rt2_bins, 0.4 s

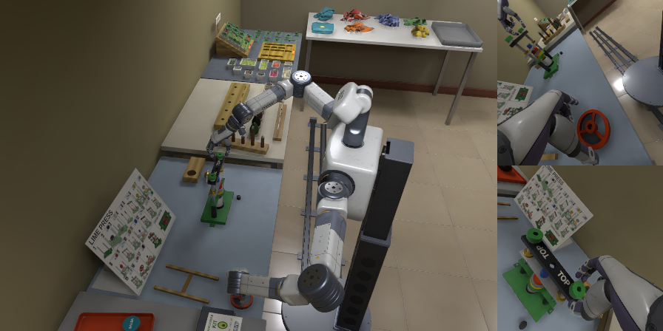R 608 -101 1022, 0 0 -100, 87 50 0, 44, tips 15 17 124, 24 76 125, 6 77 125, -10 40 66, -21 39 59. L 317 398 815, 0 0 -100, -36 93 0, 69, tips 15 11 123, 15 -104 124, 6 -44 74, -10 -40 66, -22 -39 59. Base. Camera 26 1223 2088, 25 -75 -62, -94 -33 2

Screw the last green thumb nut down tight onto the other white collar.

0 128 128 128 128 128 128 221 128 135 127 127 120 128 128 120 127 128 128 128 128 128 128 128 128 128 128 128 128 71 128 128 128 128 128 128 128 128 128 128 128 128 128 128 128 128 128 128
